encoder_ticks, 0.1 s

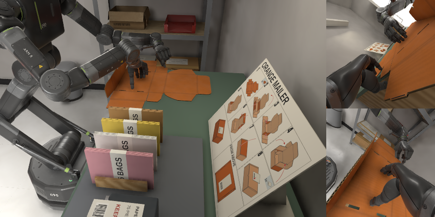R joints 48 23 -50 90 72 -74 -39, 462 -25 836, 1 2 -100, 9 100 2, 94, tips 15 -7 124, 21 101 125, 4 101 125, -12 102 122, -28 101 104. L joints 36 25 -16 58 107 -69 -101, 580 179 826, 39 -55 -74, -10 77 -63, 24, tips 15 -20 124, 15 -74 126, 7 -44 75, -10 -40 66, -22 -39 59. Torso joints 292. Base. Camera 699 -1024 1370, -8 82 -56, 99 11 1
2596,2311,1482,3069,2865,1202,1604,94,15,-7,124,21,101,125,4,101,125,-12,102,122,-28,101,104,2460,2331,1871,2706,3261,1265,895,24,15,-20,124,15,-74,126,7,-44,75,-10,-40,66,-22,-39,59,292,0,0,2048

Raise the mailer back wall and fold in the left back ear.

2597,2309,1476,3063,2858,1198,1608,93,15,-7,125,21,102,126,3,102,126,-12,103,122,-28,103,104,2459,2331,1872,2709,3260,1266,897,25,15,-19,124,15,-74,126,7,-44,75,-10,-40,65,-21,-39,59,292,0,0,2048
